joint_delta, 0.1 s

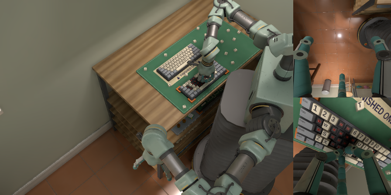R joints 88 43 -105 138 -133 96 6, 329 -171 57, 0 0 -100, -48 -88 0, 8, tips 0 -6 145, 15 7 146, -12 6 146. L joints 120 74 -105 108 -122 125 -100, 403 434 245, 0 0 -100, 0 -100 0, 142, tips 0 82 147, 71 -41 147, -71 -41 147. Torso joints 343. Base. Camera 257 825 1386, 21 -50 -84, -94 -34 -4

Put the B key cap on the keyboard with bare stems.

R497501496502496492486492t500502498i493497497m507498497 B500500500
